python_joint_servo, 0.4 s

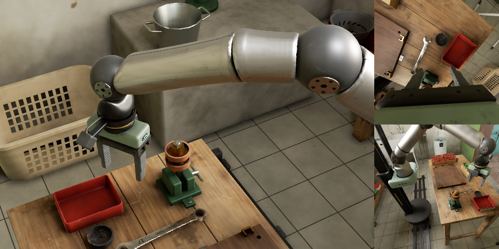R joints 19 46 -27 72 20 67 97, 559 -357 170, 0 0 -100, 59 -81 0, 69. Torso joints 512. Camera 794 378 973, -34 -66 -67, -89 46 0
arm.servo_j([0.337, 0.801, -0.465, 1.255, 0.357, 1.166, 1.698])
arm.gripper.move(0.069)
torso.move(0.512)

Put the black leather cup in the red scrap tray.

arm.servo_j([0.353, 0.932, -0.382, 1.091, 0.327, 1.178, 1.500])
